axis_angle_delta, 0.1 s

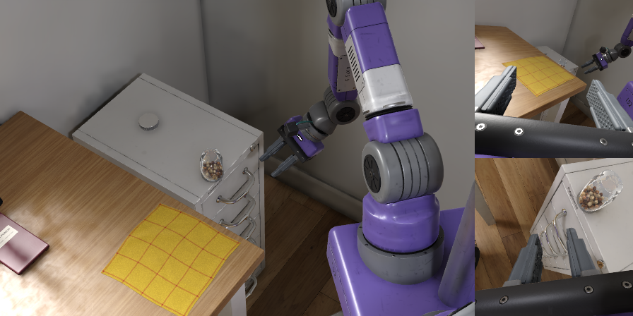R 202 -476 172, 69 2 -73, 46 -79 41, 34. L 421 56 387, 3 -100 -9, -100 -3 5, 94. Camera 409 611 1452, -8 -66 -75, -99 16 -4

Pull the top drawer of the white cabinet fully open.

right position: 0.6 -2.1 -3.5; rotation: -0.67 0.61 0.42 9.6
left position: 0.0 0.0 0.0
